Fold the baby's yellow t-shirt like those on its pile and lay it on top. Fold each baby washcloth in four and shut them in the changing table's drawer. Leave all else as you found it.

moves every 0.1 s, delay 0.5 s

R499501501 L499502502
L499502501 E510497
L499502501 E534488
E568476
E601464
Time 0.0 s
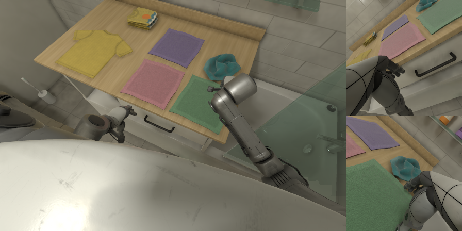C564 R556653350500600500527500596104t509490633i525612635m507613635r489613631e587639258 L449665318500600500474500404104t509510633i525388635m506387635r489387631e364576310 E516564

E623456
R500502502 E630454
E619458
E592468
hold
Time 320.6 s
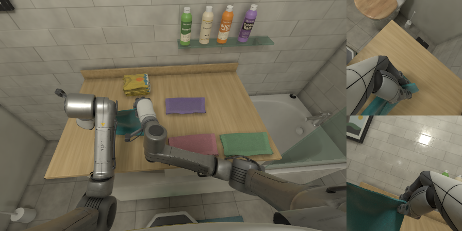C552 R460638366460572557494436577000t517541635i526555636m507555637r489551632e563639290 L411638362492551586543424549000t517461636i526447635m506446637r489449632e442646264 E495552

R499514516t502519493 L499514516499501502500t502480493
R500514516t502519493 L499514515499501502500t502480493
R500514515t502519493 L500513514499501502500t502479493
R500513514t502519493 L500512514499502502500t502479493
R499512513t502519493 L499512513498502502500t502479493
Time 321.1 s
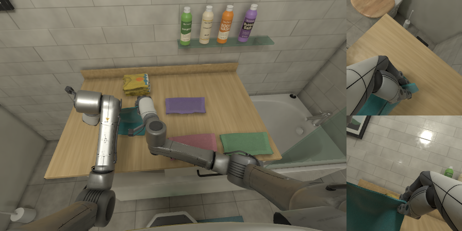C552 R459645375460572556494436577000t517541635i526555636m507555637r489551632e562637294 L411645371492553585545426550000t517461636i526447635m506446637r489449632e441645268 E495552

R499511512t502519493 L499511512499501502500t502480493
R499511511t502519493 L500511512499501502500t502480493
R500511510t502519493 L500510511t502479493e494495510
R501509509t502519493 L500509509499501501500t502479493
R501505505t502519493 Lt502479493
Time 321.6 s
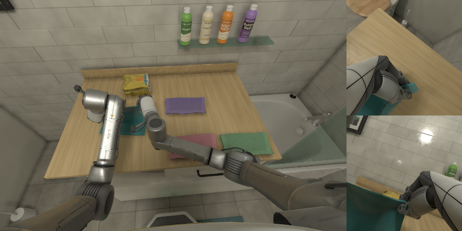C552 R459652384460572557494436577000t517541635i526555636m507555637r489551632e560635296 L410652379493554584549429551000t517461636i526447635m506446637r489449632e439643272 E495552

R501502501t502519493 Lt502480493
Rt502519493 Lt502480493
Rt502519493 Lt502479493
Rt502519493 Lt502479493
Rt502519493 Lt502479493
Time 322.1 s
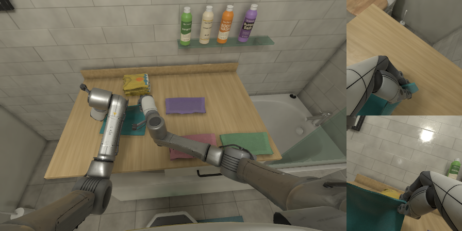C552 R458657389460572557494436577000t517541635i526555636m507555637r489551632e557634298 L409657385492556582551431551000t517461636i526447635m506446637r489449632e437641275 E495552

R500501498t502519493 L500501499t502480493
R500502494500501499500t502519493 L500502495499501502500t502480493
R500505489t502519493e500501499 L500504491499503503500t502479493
R499506486499501499500t502519493 L500505488498504503500t502479493
R499508485499501498500t502519493 L500506487498504503500t502479493
R499509483499501498500t502519493 L500507488498504504500t502479493
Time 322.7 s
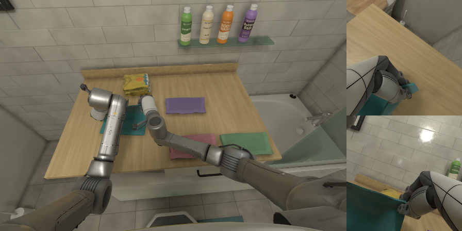C552 R458658389460572557494436577000t517541635i526555636m507555637r489551632e556634298 L409657385493556582551431551000t517461636i526447635m506446637r489449632e437641276 E495552

R499510483499501498500t502519493 L499509487498504504500t502479493
R499511483499501498500t502519493 L499509486498504504500t502479493
R499513483499501498500t502519493 L499510486497505504500t502479493
R499514483499501498500t502519493 L499512487497505505500t502479493
R499515484499501497500t502519493 L498513489497505505500t502479493
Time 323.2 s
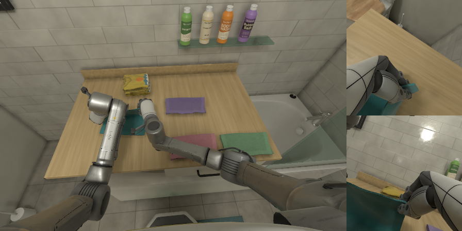C552 R458660384462574556493437577000t517541635i526555636m507555637r489551632e557635296 L409660381494558581557435550000t517461636i526447635m506446637r489449632e436643272 E495552

R499516485499502497500t502519493 L498514490497505505500t502479493e490502490
R498516487t502519493 L499514490497505504500t502479493
R498517488499501498500t502519493 L499515491498505504500t502479493
R499517489499501498500t502519493e496501497 L499515493498505504500t502479493
R499516490499501498500t502519493e496501498 L499515493498504504500t502479493
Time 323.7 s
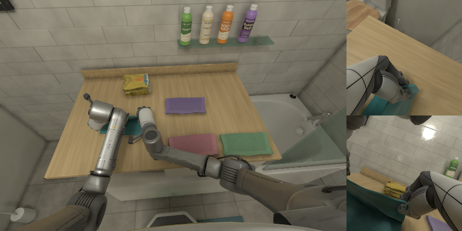C552 R457666376466576556492439579000t517541635i526555636m507555637r489551632e556639291 L408665374496562579566443548000t517461636i526447635m506446637r489449632e434645265 E495552

R499514491499501498500t502519493 L499513494498503503500t502479493
R499513492t502519493 L499512495498503503500t502479493
R499511493500501499500t502519493 L499510496498503503500t502479493
R500508496t502519493 L500506497t502479493
Rt502519493 Lt502479493
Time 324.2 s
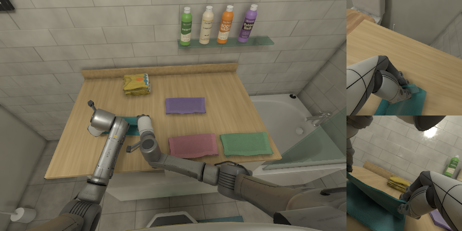C552 R457675370470578555492440580000t517541635i526555636m507555637r489551632e553641287 L407673370498565576574450545000t517461636i526447635m506446637r489449632e430647259 E495552

Rt502519493 Lt502479493
Rt502519493 Lt502479493
Rt502519493 Lt502479493
Rt502519494 Lt502480493
R501500500t501513495i498493497m500497497r500503500 Lt502485495i498505498m500503497r500497500
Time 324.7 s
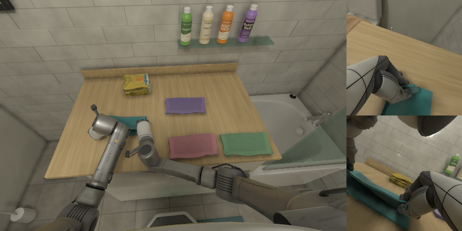C552 R456680367473579555492441580000t517541635i526555636m507555637r489551632e551641285 L407677368498567574578454543000t517461636i526447635m506446637r489449632e429647257 E495552

Rt501508498i499498499m500499498r500504500 L500500500500501501500t501490497i499501499m500501498
R501499500t500500499i500508501m500504498r500508500 L500500501t501497499i500492501m500495499r500492500
R500499500t500502499i499501499m500501499r500504500 L500499501500501501500t501495499i499498499m500498499r500496500
R500499500t500499499i498503498m499504499r500506500 L500499500t500499499i499497499m500495499r500495500
R501498500i498500498m499502499r500502500 L499498500500501501500t500499499i499500499m500498499r500498500
Rt499496500i499505499m499505500r500505500 Lt500503499i499496499m500494499r500495500
R501498499i500503500m500502500r500503500 L499498499500501502500t500502499i499498499m500498500r500498500
R502499498t499495500i501505501m501505501r500506500 L498498498500502502500t499505500i500495500m500496501r500495500
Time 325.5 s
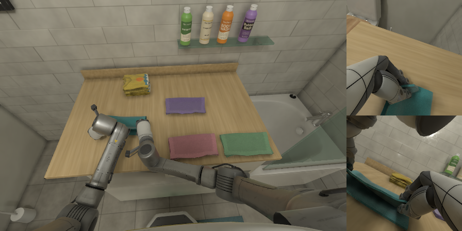C552 R456679367473579555492441580000t517542635i526558637m507558636r489556632e551641285 L407677369499567574579455542000t517459635i526443636m507444636r489445632e429647257 E495552

R503498496t500497500i501502501m501502500r500503500 L496497498500504503500i500497501r500497500
R506498493t499495500i500505501m500505500r500505500 L492496497501505504500t499506500i501495501m500495500r500494500
R508497490t500498500i500501500m500502500r500501500 L489495496501506505500t500503500i500498500m500498500r500498500e483498495
R510497488t499496500i500504500m500504500r500504500 L487494496500506505500t499505500i500496500m500495500r500495500
R510497487500500500500t500499500i500501500m500501500r500501500 L486494496500506505500t500502500i500498500m500498500r500498500
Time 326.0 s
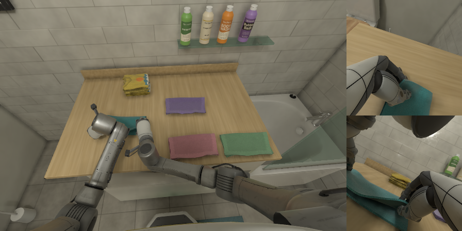C552 R456678367473579555492441580008t517539634i524563635m506563635r489563631e551641285 L406676369498567574580456541006t517460634i524438635m507437635r489438632e428647257 E495552

R511496488499500499500t499496500i500505500m500504500r500505500 L488493496500507506500t499504500i500495500m500495500r500495500
R510494489t500499500i500501500m500502500r500502500 L490492495500508507500t500502500i500498500m500498500r500498500
R509492489498501498500t499496500i500504500m500505500r500505500 L492491495499510507500t499505500i500496500m500496500r500495500
R509491490497501498500t500499500i500501500m500501500r500501500e507501497 L492490493499511508500t500502500i500498500m500498500r500498500
R510489491497501498500t499495500i500504500m500504500r500504500e507501499 L493489492499511508500t499505500i500495500m500495500r500496500
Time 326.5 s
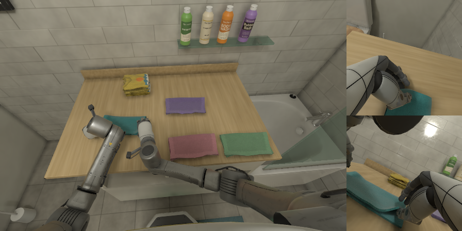C552 R459677364473579555492441580018t516534634i525567635m507568635r489568632e555643282 L401674368500567574586462534017t516466634i525433635m507433635r489433632e422647253 E495552

R510488491498501498500t500498500i500501500m500501500r500501500e507501498 L494489491499511508500t500502500i500498500m500498500r500499500
R510486491498501498500t499496500i500504500m500504500r500504500e505501497 L495488491500511508500t499504500i500496500m500496500r500496500
R510485492498501498500t500499500i500501500m500501500r500501500e504501498 L496487490500510508500t500502500i500499500m500499500r500498500
R510484492498501498500t499496500i500504500m500504500r500504500e504501499 L496486489499510507500t499504500i500497500m500497500r500496500
R509486493498501498500i500503500m500503500 L498487490499509506500
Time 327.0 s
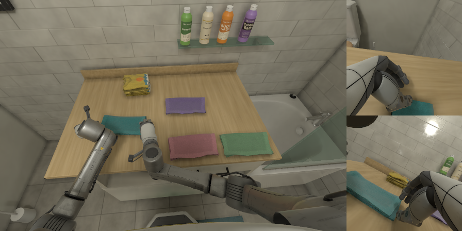C552 R463673358475581553491444582026t515530634i525572636m507573635r489573632e560645278 L396670366504568573594473520027t515471634i525428635m507427635r489427632e413646248 E495552

R506491495i500503500 L499492494500506504500i500498500
R503497498499501499500
hold
R500501500500500500500
R499500500500499500500t500499500i500501500m500501500r500501500 L501499499500500501500
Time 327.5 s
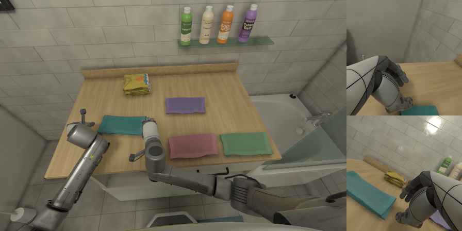C552 R468666354479584550490448585034t514526634i525576636m507576635r489577632e564645277 L393663361507570571599487503036t514475634i525424635m507423635r489422632e403643241 E495552

R496497502499495498500 L500496497499503503500e491495501
R492495505498491497500t500499500 L500493495497505505500e485492499
R489493508497489496500t500499500 L499491493497507507500
R488493508496488496500t500498500i500501500m500501500r500501500 L500491493497508508500
R488492509496487496500 L500490493496508508500
